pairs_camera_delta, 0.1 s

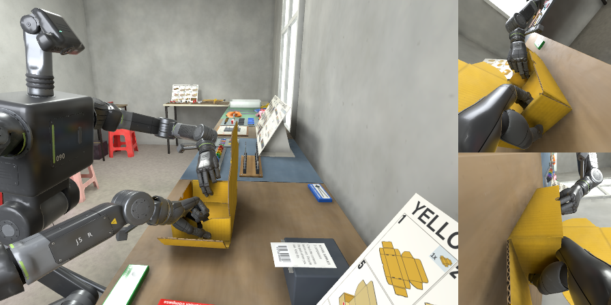R -59 212 701, 73 66 18, 12 -39 92, 0, tips 12 41 123, 21 52 125, 6 53 124, -10 43 56, -22 42 51. L -67 134 922, 25 97 4, 11 -7 99, 17, tips 13 -32 123, 23 -64 125, 6 -64 124, -10 -43 56, -22 -42 51. Base. Camera 421, 0 -96 -28

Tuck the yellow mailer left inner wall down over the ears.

R: position x=+0 y=+10 z=+1 rotation rx=-0.3 ry=+0.0 rz=-0.1 grip=+1 thumb thumb_x=+9 thumb_y=+34 thumb_z=-18 index index_x=-2 index_y=-19 index_z=-9 middle middle_x=-1 middle_y=-16 middle_z=-9 ring ring_x=+0 ring_y=-1 ring_z=+0 little little_x=+1 little_y=+0 little_z=+1 | L: position x=+0 y=-2 z=+0 rotation rx=+0.3 ry=-0.1 rz=+0.7 grip=-16 thumb thumb_x=+6 thumb_y=-33 thumb_z=-15 index index_x=-3 index_y=+18 index_z=-6 middle middle_x=-1 middle_y=+15 middle_z=-6 ring ring_x=+0 ring_y=+0 ring_z=+0 little little_x=+1 little_y=+0 little_z=+0 | base forward=+0 left=+0 turn_left=+0.0
